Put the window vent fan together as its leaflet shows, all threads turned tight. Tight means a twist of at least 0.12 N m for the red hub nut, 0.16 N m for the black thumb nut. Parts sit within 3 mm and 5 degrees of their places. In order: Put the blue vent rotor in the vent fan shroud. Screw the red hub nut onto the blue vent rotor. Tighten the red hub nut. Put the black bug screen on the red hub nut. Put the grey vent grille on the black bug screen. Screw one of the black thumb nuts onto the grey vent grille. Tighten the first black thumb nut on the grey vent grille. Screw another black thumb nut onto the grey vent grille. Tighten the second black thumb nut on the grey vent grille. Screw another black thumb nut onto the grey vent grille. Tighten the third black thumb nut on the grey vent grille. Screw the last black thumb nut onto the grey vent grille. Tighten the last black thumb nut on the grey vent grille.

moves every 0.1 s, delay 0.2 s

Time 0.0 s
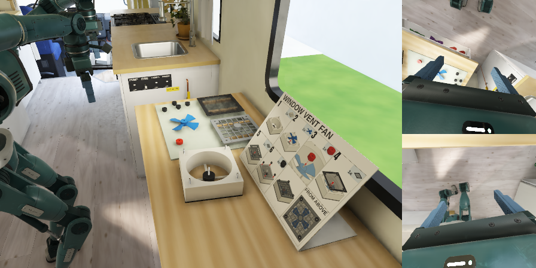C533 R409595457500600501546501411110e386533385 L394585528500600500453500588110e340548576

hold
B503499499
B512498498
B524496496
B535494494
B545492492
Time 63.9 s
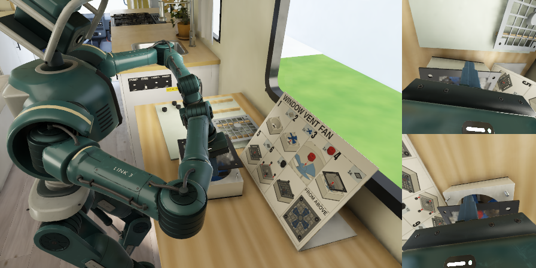C533 R512641410523597501404523484000e492594337 L503642462522597506596477516000e463585530

hold
hold
B500500500
hold
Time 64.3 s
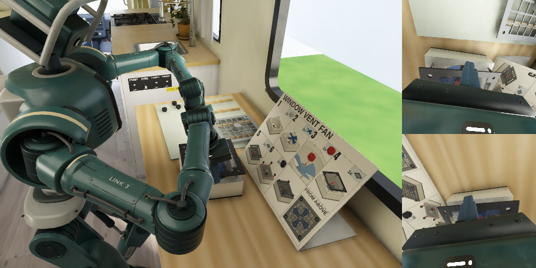C533 R513641404523597501404523485000e492594330 L504642456522597506596477516000e466585523

hold
R497498510 L499498495
R496498513503499501500 L498498499
R496500513 L499498498498501500500
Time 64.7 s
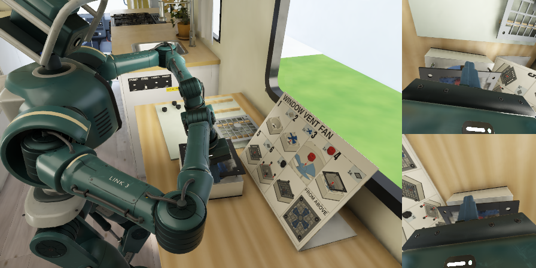C533 R513641404523597500404523485000e492594330 L504642457522597506596477516000e466585523

R497502511504499501500 L500500496
L500500495498502500500
hold
hold
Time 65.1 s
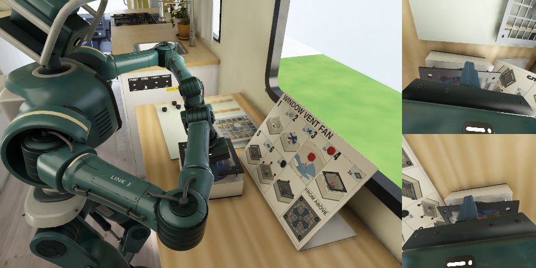C533 R512641406522598501403522486000e492594331 L504643459521597506596478516000e465585525

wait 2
R499502507 L501501493498501499500
R499504507 L502503493
R499504507 L502504493
R499503507 L501503493
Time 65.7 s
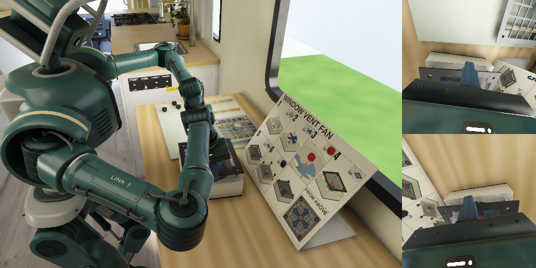C533 R512642407522598502403522486000e492595331 L504643459521597507596478515000e465585525

R498504507 L500504493
R498505507 L500505493
R498506507 L500506493
R498507507 L500506493
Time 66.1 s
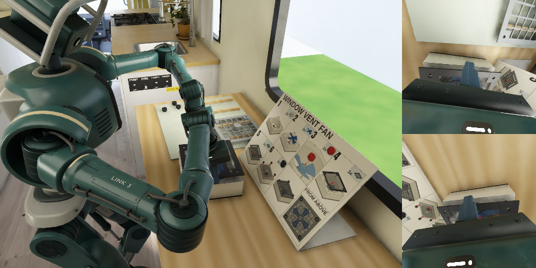C533 R512644407522598502403522486000e492596331 L504645459521597507596478515000e465586524

R498507507 L501507493
R498505507 L501506493
R498504507 L500504493
hold
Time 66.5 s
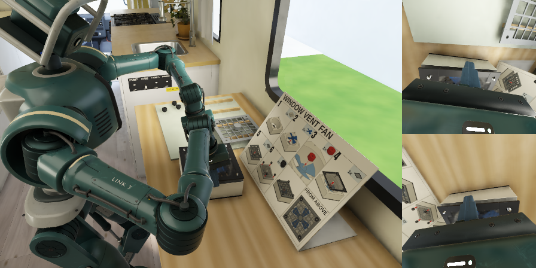C533 R512647406522598502403522486000e492597331 L504648459521597507596478515000e465588524

R498500508 L500500493
hold
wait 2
R496499508505499500500 L500498491496502499500
R495499507506499500500 L500498490495503499500
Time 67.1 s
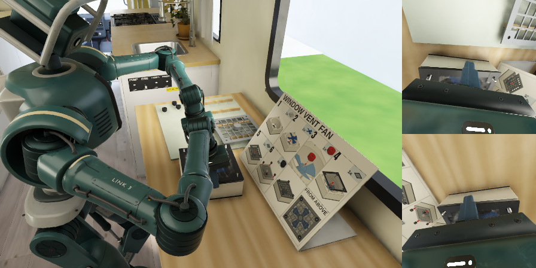C533 R512649406522598501403522486000e492598331 L504649459521597507596478515000e465589524

R495497504 L500496493
R497494502504498501500 L499493496
R498487501 L500485499
R498480498 L502479502498503500500
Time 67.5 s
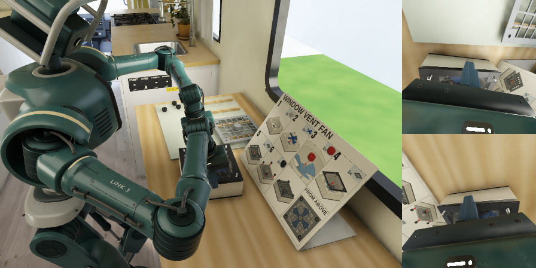C533 R512648406522597504404523487000e491598329 L504649458522597504596478514000e464589525

R495477487501500502500 L512480513499515502500
R492477472500500503540 L523487526500527505540
R488482459499500504540 L531498537500533506540
R485487451499500505540 L536505544500535506540
